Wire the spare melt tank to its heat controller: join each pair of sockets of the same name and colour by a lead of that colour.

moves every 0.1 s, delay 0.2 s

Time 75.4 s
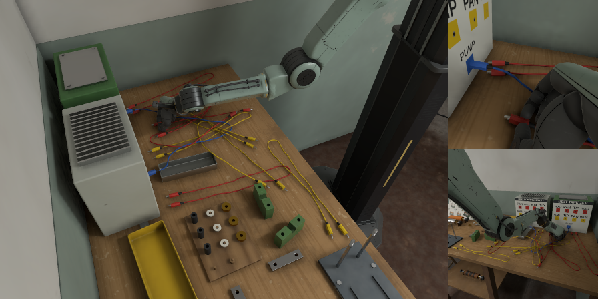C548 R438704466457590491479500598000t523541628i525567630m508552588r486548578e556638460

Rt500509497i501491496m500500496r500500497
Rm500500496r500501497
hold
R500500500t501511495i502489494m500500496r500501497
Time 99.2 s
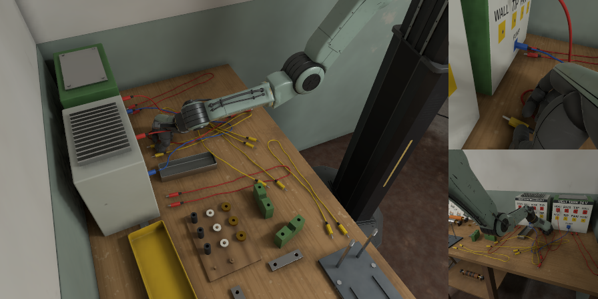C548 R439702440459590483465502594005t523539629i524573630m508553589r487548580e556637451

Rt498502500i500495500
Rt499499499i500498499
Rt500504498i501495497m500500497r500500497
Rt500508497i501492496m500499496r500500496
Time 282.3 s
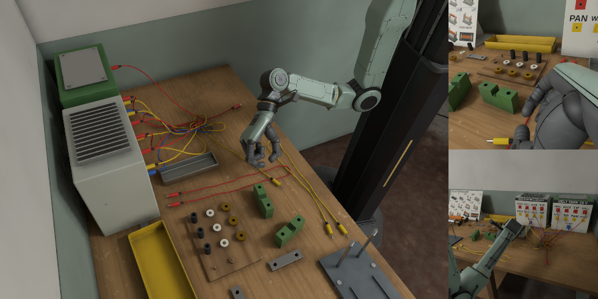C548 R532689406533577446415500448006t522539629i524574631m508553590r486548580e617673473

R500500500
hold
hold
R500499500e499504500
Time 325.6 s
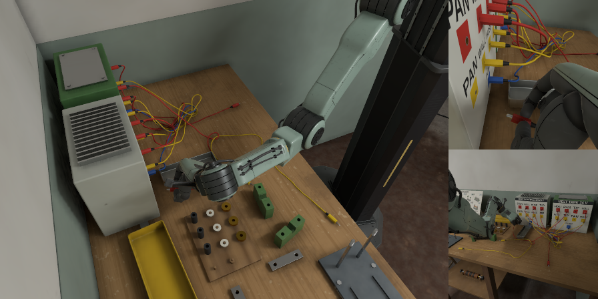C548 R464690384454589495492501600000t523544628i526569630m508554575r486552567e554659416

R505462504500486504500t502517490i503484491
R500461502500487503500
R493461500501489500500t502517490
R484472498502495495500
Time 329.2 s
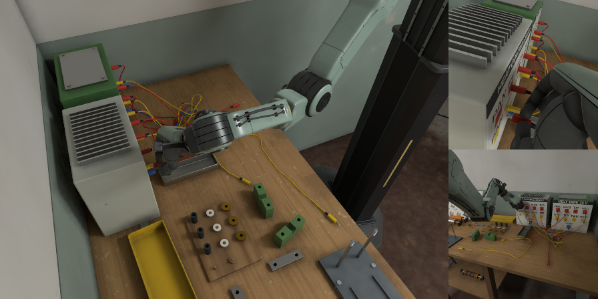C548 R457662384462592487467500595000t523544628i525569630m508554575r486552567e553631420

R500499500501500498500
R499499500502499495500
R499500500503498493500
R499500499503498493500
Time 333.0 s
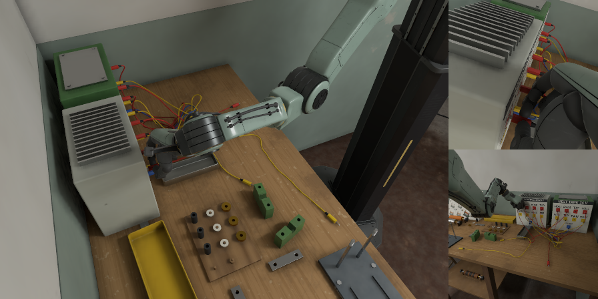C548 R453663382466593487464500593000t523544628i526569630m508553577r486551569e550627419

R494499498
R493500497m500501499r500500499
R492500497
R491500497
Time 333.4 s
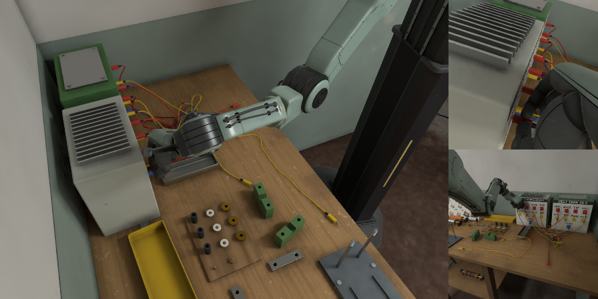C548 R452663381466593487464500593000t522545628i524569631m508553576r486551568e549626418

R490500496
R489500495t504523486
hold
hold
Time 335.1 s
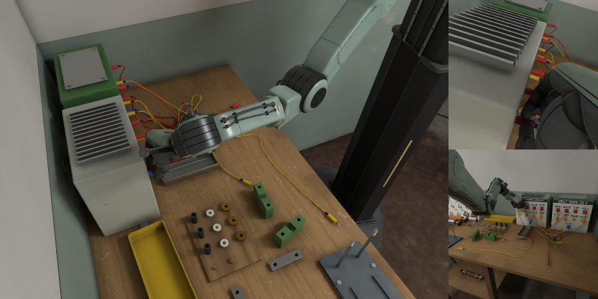C548 R451662381465593487465500594000t518545628i524569631m508554576r486551567e549625418

Rt506517490i504482488m500500499r500501499
Rt505513493i503486491m500501497r500501498
Rt504509496i502490495m500500498
R501499501t501503499i501496499m500500501r500500501
R503496501t499500500i500500501
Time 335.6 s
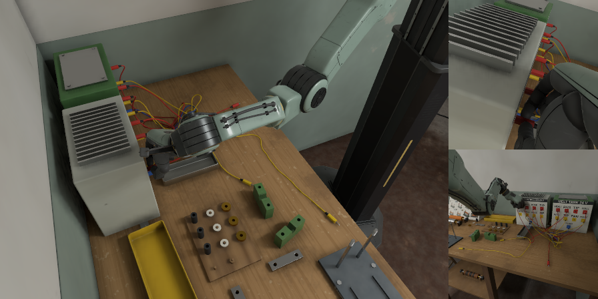C548 R451662381465593487464500593000t519545628i524569631m508555573r486552566e549625418

R509490503i500501500
R515486506499500501500t500501499i500499499
R522501510498499504500t500500499i500499499
R528520513497499507500t502496500i499503499m500499506r500498505
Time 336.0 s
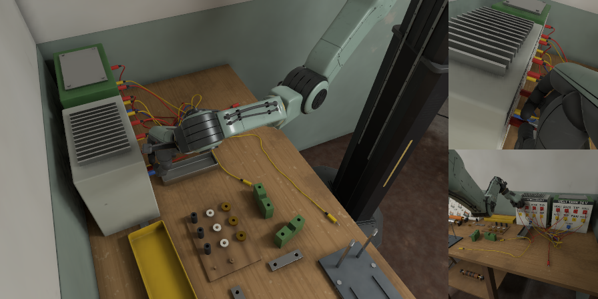C548 R454659382465593487464500593000t518544628i524570632m508555575r486552567e550627418

R530530514497497509500t502494501i499505500m500499507r500499506
R529531514497494509500t503495501i500504500m500500507r500499506
R526528514497491506500i500502500m500501505r500499506
R521519511498487504500m500498505r500498505
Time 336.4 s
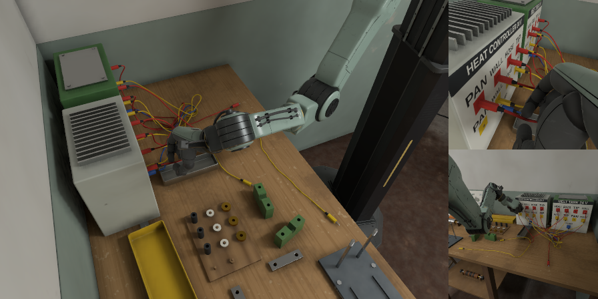C548 R465667387456588481460500592004t520540628i524573631m508554581r486551572e563642427

R515511508499484502500m500498505r500498505
R511507507499482501500m500499504
R509504506500482500500
R509504506500482500500
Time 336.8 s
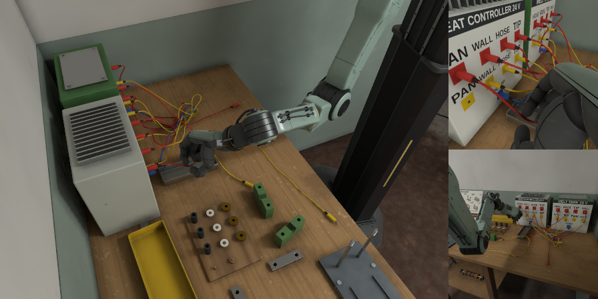C548 R474675391457585469442500581005t522539629i524574631m508552588r486549579e577654441

R509504506500482500500m500500501
R509505507500482500500
R509504506499482501500
R510504506499482501500
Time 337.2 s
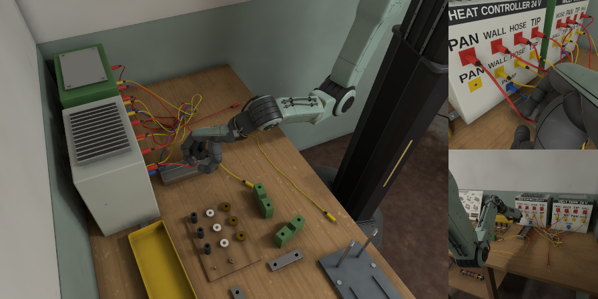C548 R478676393467585458421500562006t522539629i524574631m508552589r486548580e585659451

R510504506500482500500
R509504506500483500500
R508504506499483500500
R509505506499482500500
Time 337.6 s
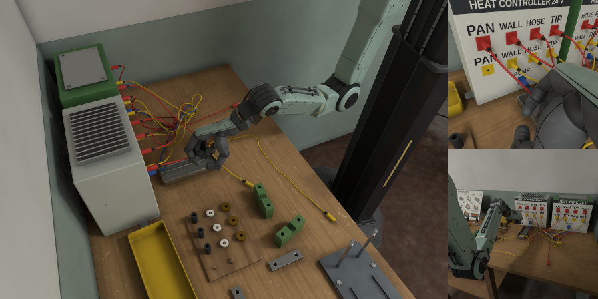C548 R483678396480585451407500538006t522539629i524574631m508552590r486548580e591662460

R509504505499482500500
R509504505500482500500
R509504505500482500500
R509505505500482500500
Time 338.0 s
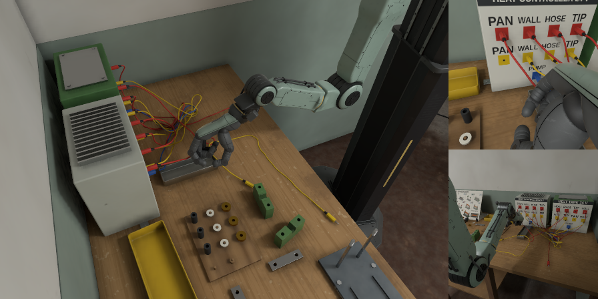C548 R488680398494584446401500511006t522539629i524574631m508552590r486548580e595663464

R508505506500482500500
R508504506500482500500
R509504505500482499500
R509504505500482499500
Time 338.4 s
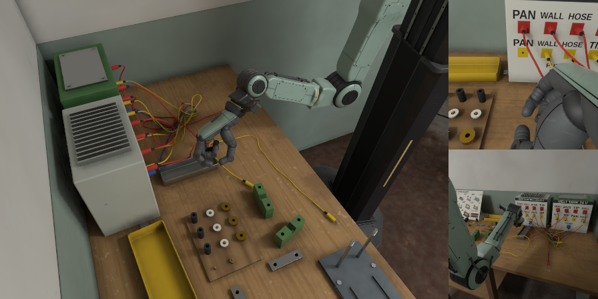C548 R493682400509584447401499483006t522539629i524574631m508552590r486548580e595663466

R509504505499482500500
R509504505499482500500
R509504505500482499500
R510506505501482499500
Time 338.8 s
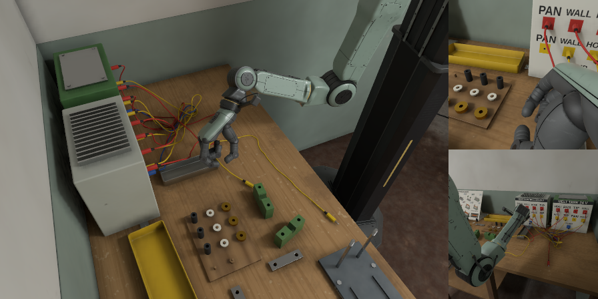C548 R497684402523584450410499456006t522539629i524574631m508552590r486548580e591662467

R512507506500483500500
R515509508500485500500
R516510508500487499500
R515510507500491499500
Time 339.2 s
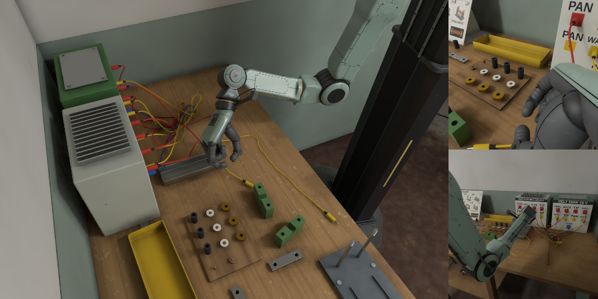C548 R503687405536584459425499434006t522539629i524574631m508552590r486548580e585661467

R510507505500495500500
R505504502
hold
R500500500
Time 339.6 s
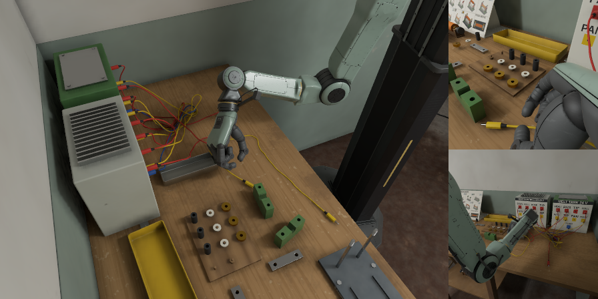C548 R509690408540584463433499426006t522539629i524574631m508552590r486548580e586661467

hold
R502500497501499500500
R507500490502497502500
R512503482503495503500
R517510475504494505500
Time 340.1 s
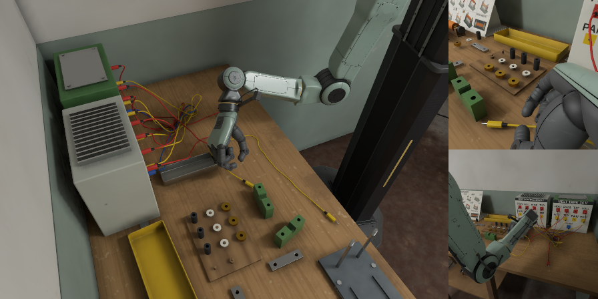C548 R509690407541584464434500425006t522539629i524574631m508552590r486548580e587661467

R516516476504494505500
R509521487
R502521497
R500516501500500500500
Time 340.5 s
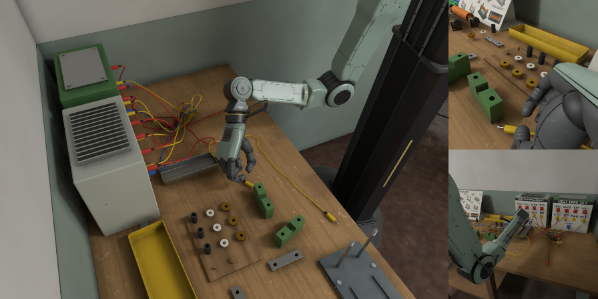C548 R515695399538588472440501420006t522539629i524574631m508552590r486548580e589662465

R500511501
R500508500
R500506500
hold
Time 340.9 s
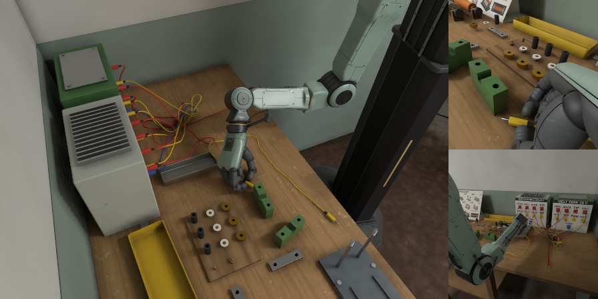C548 R516702398538588473441501419006t522539629i524574631m508552590r486548580e590662465

hold
hold
R500502500t500502501i500497500
Rt500504500i501495500
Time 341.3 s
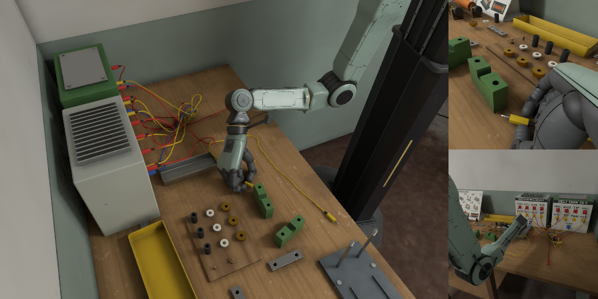C548 R516703398538588473441500419005t522539628i524574631m508552590r486548580e590662465

hold
Rt499503500i500495500
Rt499503500i499500500
Rt499500500i500498499
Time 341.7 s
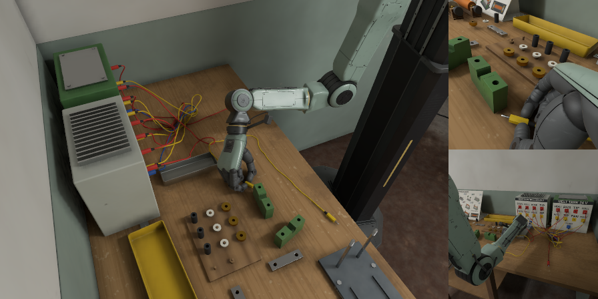C548 R516703398538589473441501419000t523542628i525570631m508552590r486548580e590662465

Rt500504498i501494497m500500497r500500497
Rt501507497i502491496m500499496r500500496
Rt500508497
Ri501492497m500500496r500500497
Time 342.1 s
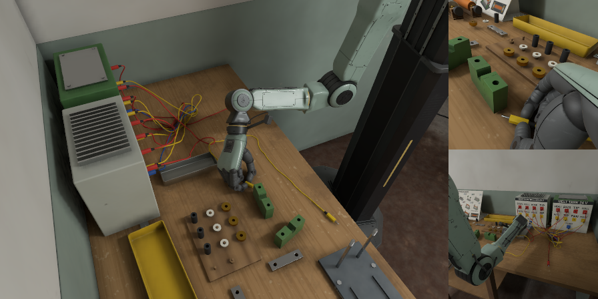C548 R516703398538589473441501419000t523542628i525568630m508552589r486548579e590662465

Rm500500496r500500497
Ri501492496m500500496r500500497
Rm500500496r500501497
R500499500500501500500t501512495i502489494m500500496r500501497
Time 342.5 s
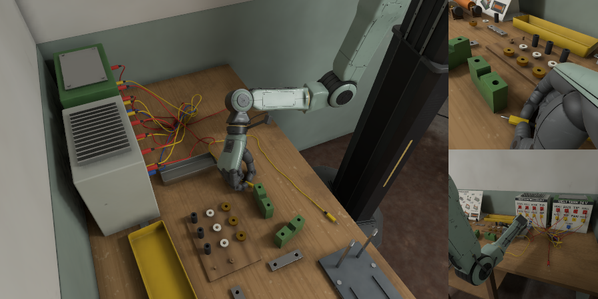C548 R516703398538589473441501419000t523543628i525567630m508552584r486549574e590662465

R499492501500502500500t502518491i504484490r500501497
R497484502500504500500t502515492i503486492m500501497r500501497
R495476503500509500500t501510495i502490495m500501497r500501497
R494473504500513500500t501507496i502492496r500501498
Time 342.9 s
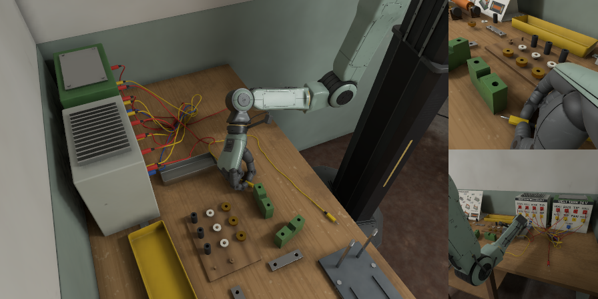C548 R516702398537589472440501420000t523543628i525567630m508552579r486550570e591662466

R492477502500516500500t501509495i502491495m500502498r500502499
R492485500500517500500t501511494i502489493
R492491499500517500500t501513493i502487492m500501500
R492494498500517500500t502515492i503485491
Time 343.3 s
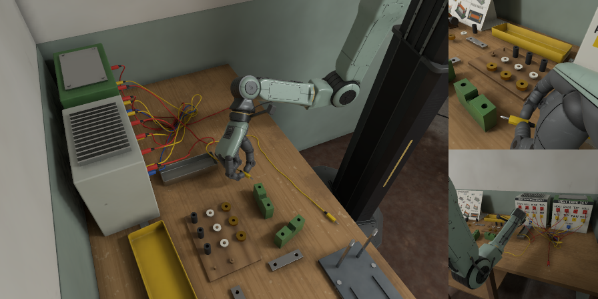C548 R513692399532589466426501433000t523543628i525567631m508553576r486551568e594663467

R493496497500518500500t502517491i503484490
R493496497500518500500t503518490i504483489
R493495498500517501500t502519490i503482489
R492495498500517501500i503482489
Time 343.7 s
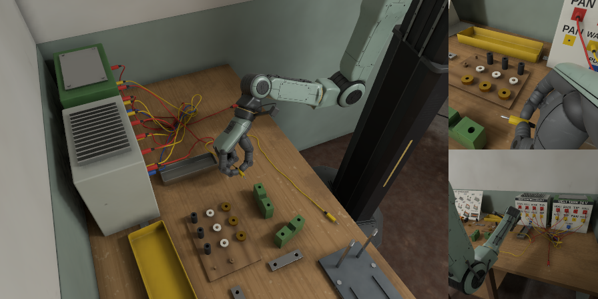C548 R508688398521589459410501455000t523543628i525567631m508554576r486552567e599663467

R492494497500518500500
R492495497501518500500
R492495497501518500500
R493495497500518500500
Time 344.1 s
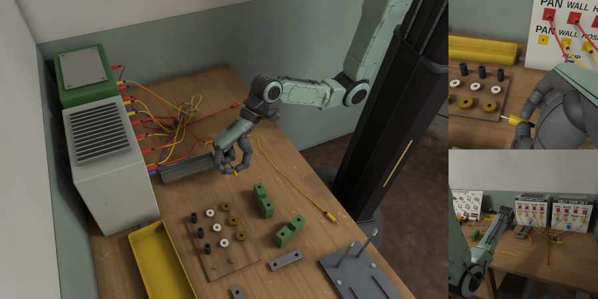C548 R504686397509589454402501481000t522544629i525567631m508554576r486552567e602663468

R493495497500517500500
R492495497500517500500
R492495497500518500500
R492495497500518500500
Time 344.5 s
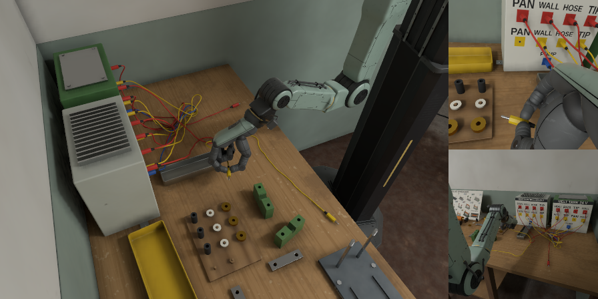C548 R501684396497589454400501509000t522544629i525567631m508554576r486552567e601663467

R492495497501518500500
R491493497501518500500
R490491496500517500500
R486487496500517500500
